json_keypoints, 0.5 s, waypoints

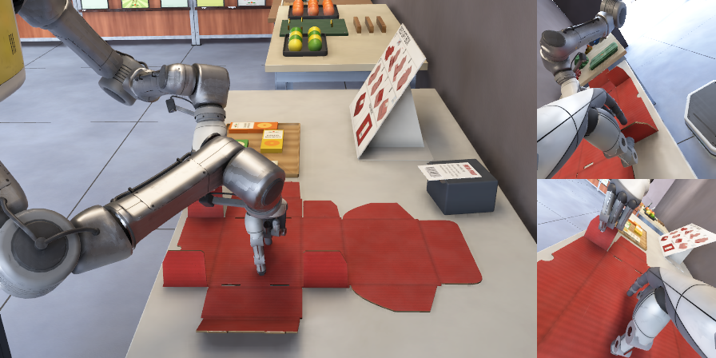R 580 -41 17, 0 1 -100, 14 99 1, 59, tips 10 -1 133, 16 100 136, 7 48 68, -11 46 61. L 450 121 61, 0 0 -100, -9 100 0, 14, tips 16 -29 122, 18 -72 124, 7 -47 80, -11 -43 71. Base. Camera 653 -1010 627, -6 90 -43, 100 5 -3
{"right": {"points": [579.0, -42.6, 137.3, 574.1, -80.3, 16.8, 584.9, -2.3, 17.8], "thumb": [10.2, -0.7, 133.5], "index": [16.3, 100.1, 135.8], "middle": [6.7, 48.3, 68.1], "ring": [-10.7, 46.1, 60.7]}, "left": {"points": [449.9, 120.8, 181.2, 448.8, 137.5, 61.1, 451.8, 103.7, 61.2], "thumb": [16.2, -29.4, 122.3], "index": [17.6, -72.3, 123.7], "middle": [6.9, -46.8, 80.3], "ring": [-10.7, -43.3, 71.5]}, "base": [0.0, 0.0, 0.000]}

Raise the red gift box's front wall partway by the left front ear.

{"right": {"points": [579.2, -45.6, 124.3, 574.8, -74.5, 3.7, 583.5, -11.4, 5.1], "thumb": [11.2, 12.2, 134.5], "index": [17.0, 89.2, 136.8], "middle": [6.7, 48.3, 68.6]}, "left": {"points": [450.7, 122.0, 180.4, 450.0, 131.6, 60.3, 452.0, 109.8, 60.5], "thumb": [17.8, -38.1, 122.4], "index": [18.4, -63.0, 123.8], "middle": [6.8, -47.2, 80.0], "ring": [-11.0, -43.2, 70.2]}, "base": [0.0, 0.1, 0.001]}
